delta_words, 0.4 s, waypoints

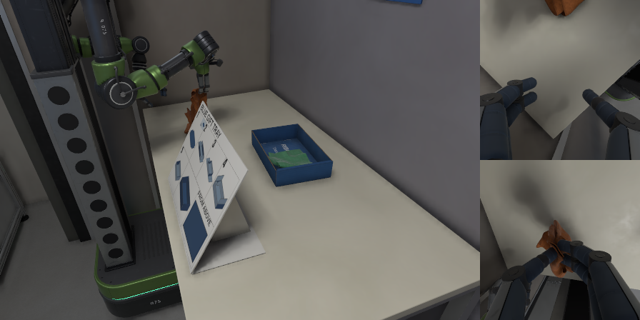R -173 433 1250, -9 97 25, 33 26 -91, 0, tips 0 -11 146, 12 5 147, -12 6 148. L -403 512 1369, 34 93 15, -59 34 -74, 66, tips 0 42 146, 12 -41 146, -12 -41 147. Base. Camera 625, -2 53 85, 100 4 0

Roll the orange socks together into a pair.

R left 13 up 59 away 36 tipaway 2 cw 1 tipleft 1t500520490i500486493m500484492 L right 0 open 1t500500500i500500500m500500500 B500500500
